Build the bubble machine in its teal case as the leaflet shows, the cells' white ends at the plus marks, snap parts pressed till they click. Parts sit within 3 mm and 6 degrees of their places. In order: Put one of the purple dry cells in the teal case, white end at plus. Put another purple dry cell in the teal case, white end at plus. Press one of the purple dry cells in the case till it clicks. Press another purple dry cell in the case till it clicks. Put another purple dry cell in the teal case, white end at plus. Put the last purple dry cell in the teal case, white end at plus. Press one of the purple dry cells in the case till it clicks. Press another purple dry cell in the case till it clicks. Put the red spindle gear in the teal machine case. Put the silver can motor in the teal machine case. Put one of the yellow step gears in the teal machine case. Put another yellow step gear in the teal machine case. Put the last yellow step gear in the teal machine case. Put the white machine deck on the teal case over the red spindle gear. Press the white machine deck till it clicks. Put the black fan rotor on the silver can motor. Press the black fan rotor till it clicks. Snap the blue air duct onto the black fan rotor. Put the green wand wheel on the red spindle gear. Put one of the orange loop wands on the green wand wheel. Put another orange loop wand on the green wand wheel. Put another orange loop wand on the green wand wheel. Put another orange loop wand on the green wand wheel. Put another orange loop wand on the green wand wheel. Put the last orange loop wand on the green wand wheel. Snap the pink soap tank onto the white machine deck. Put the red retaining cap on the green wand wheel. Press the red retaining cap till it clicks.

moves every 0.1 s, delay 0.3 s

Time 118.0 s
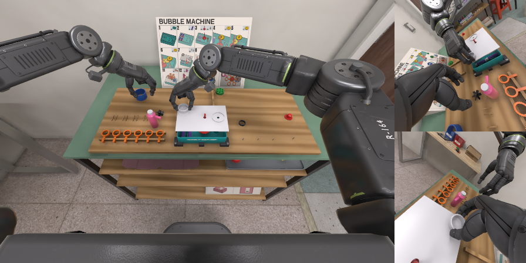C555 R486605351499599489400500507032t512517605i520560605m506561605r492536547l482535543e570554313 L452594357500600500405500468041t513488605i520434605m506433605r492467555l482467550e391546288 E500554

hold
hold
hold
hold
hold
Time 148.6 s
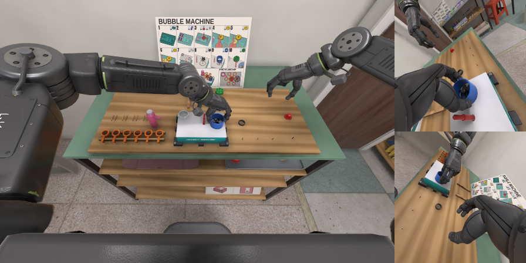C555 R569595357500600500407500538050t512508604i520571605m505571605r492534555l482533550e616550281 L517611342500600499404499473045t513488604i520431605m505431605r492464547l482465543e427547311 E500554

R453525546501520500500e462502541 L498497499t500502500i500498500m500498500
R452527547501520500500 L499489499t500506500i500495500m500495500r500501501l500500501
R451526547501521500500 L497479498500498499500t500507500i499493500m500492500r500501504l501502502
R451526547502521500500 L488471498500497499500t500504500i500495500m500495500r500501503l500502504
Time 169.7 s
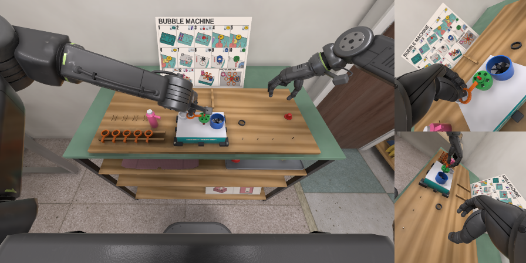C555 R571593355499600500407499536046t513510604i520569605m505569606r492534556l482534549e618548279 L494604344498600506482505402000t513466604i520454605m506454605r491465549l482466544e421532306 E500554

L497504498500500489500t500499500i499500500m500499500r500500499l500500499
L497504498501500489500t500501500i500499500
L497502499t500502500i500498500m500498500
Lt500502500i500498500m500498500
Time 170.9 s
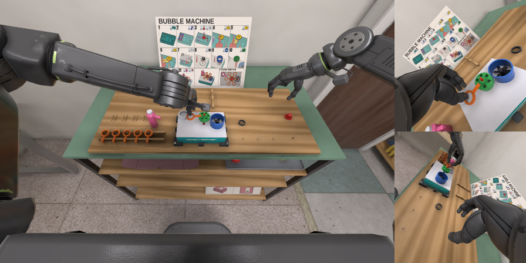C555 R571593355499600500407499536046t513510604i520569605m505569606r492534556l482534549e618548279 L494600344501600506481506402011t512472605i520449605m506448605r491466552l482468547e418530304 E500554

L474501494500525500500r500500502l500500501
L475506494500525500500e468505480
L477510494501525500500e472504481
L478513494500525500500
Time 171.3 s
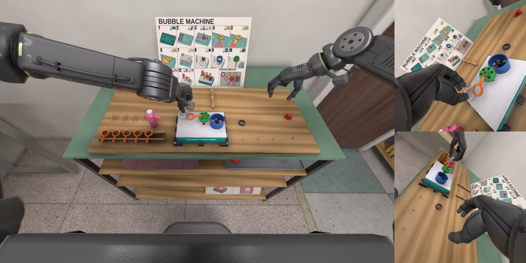C555 R571594355499600500407499536046t513510604i520569605m505569606r492534556l482534549e618548279 L488596342499600506460505408012t512473605i520448605m506448605r491466554l482468549e409528299 E500554

L478515494500525500500e478511485
L479515495500525500500e478519487
L479516495501525499500e478526488
L480517495501526499500e482525490
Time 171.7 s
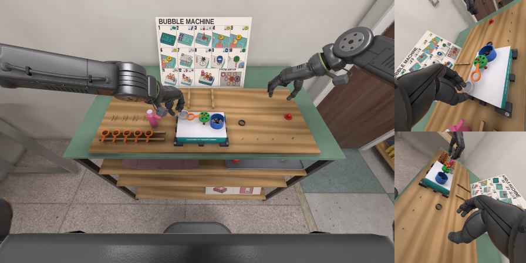C555 R571594355499600500407499536046t513510604i520569605m505569606r492534556l482534549e618548279 L479600340501600506433505426012t512473605i520448605m506448605r491466555l482468550e398530291 E500554

L480517495500526500500e484525491
L480517495500526500500e488524493
L480516495500526500500
L480516495501526500500
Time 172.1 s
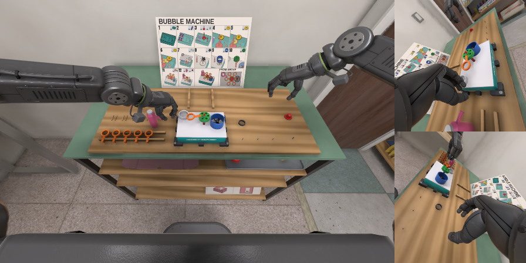C555 R571594355499600500407499536046t513510604i520569605m505569606r492534556l482534549e618548279 L473605339503600506415506448012t512473605i520448605m506448605r491466555l482468550e391538287 E500554

L480516494501526500500
L480515494501526500500
L479515494501526500500
L479515495500525500500
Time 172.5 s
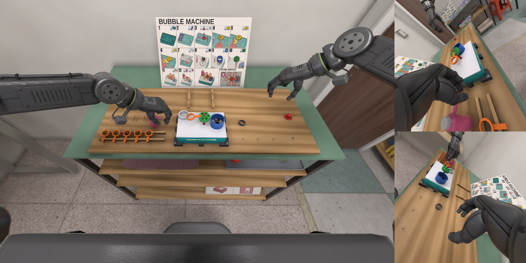C555 R571594355499600500407499536046t513510604i520569605m505569606r492534556l482534549e618548279 L466611337504600505403505475012t512473605i520448605m506448605r491466555l482468550e388547285 E500554

L480514495500524500500
L484511496500519500500
L488507496500514500500
L493504497500508500500
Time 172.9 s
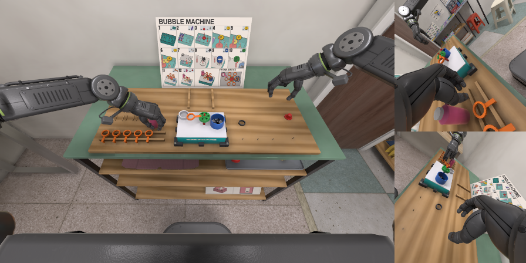C555 R571594355499600500407499536046t513510604i520569605m505569606r492534556l482534549e618548279 L460616336506600504400505504012t512473605i520448605m506448605r491466555l482468550e387553284 E500554

hold
hold
hold
hold
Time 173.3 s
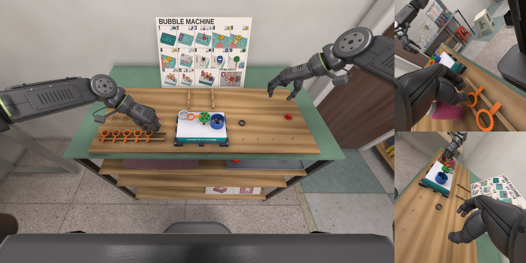C555 R571594355499600500407499536046t513510604i520569605m505569606r492534556l482534549e618548279 L456619334507600503402506519012t512473605i520448605m506448605r491466555l482468550e387555284 E500554

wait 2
L499505499
L499511499e504502505
L499514499
L500512499
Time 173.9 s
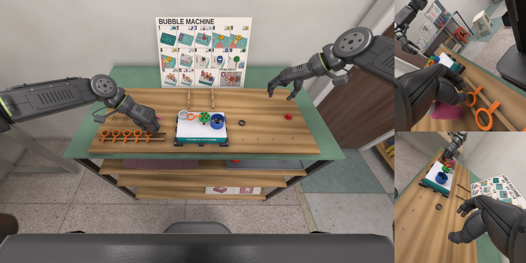C555 R571594355499600500407499536046t513510604i520569605m505569606r492534556l482534549e618548279 L456619334506600503402506520012t512473605i520448605m506448605r491466555l482468550e387555285 E500554

L500507499
L500503499
hold
hold
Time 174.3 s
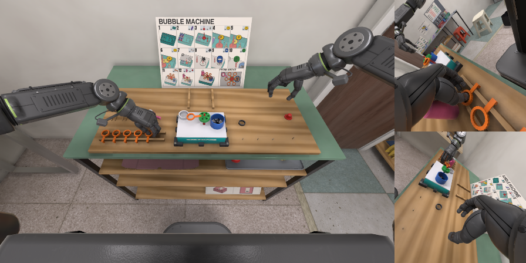C555 R571594355499600500407499536046t513510604i520569605m505569606r492534556l482534549e618548279 L456624334506600503402506520012t512473605i520448605m506448605r491466555l482468550e388556285 E500554

hold
L500501499t500494500i500505500m500506500
hold
L500501499t500494500i500505500m500506500
Lt500494500i500505500m500506500
Lt500498500i500505500
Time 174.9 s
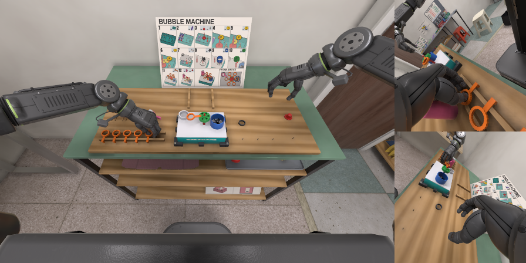C555 R571594355499600500407499536046t513510604i520569605m505569606r492534556l482534549e618548279 L456624334506600503402506520007t512470605i520451605m506451606r491466555l482468550e388557285 E500554

Lt501495498i499502499m499503498
Lt501491496i499503498m499504497r500500498l501499498
L499499500t501490496i499502498m499503497
L501490500t501490497i499505499m499506498r500500498
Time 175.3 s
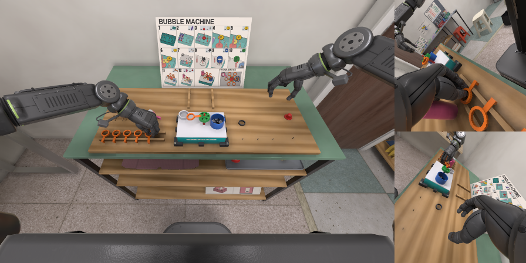C555 R571594355499600500407499536046t513510604i520569605m505569606r492534556l482534549e618548279 L456624335506600503402506520000t513467606i521455606m506455607r491466555l482468550e388557286 E500554

L505479501501498500500r500500498l500500498
L514466504501494500500i499506498r500500498
L523456508500489500500t500492498i499505498m500505498r500500498l500500498
L534453512500485500500t500493498i499503498m500504498r500500498e512476513
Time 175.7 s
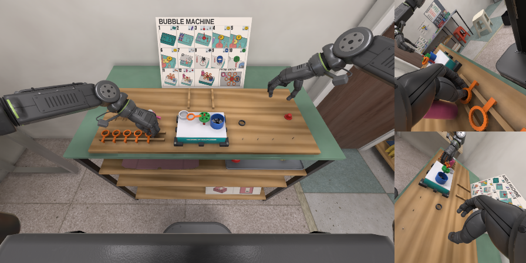C555 R571594355499600500407499536046t513510604i520569605m505569606r492534556l482534549e618548279 L456623335506600503402506520000t513465605i520454606m505455606r491466553l482467548e388556285 E500554

L543454515500483500500i499503499r500499498l500499499e518472518
L551461518500483500500e526473524
L556468519500483499500t501491497e533473527
L559476521500483499500t501490497
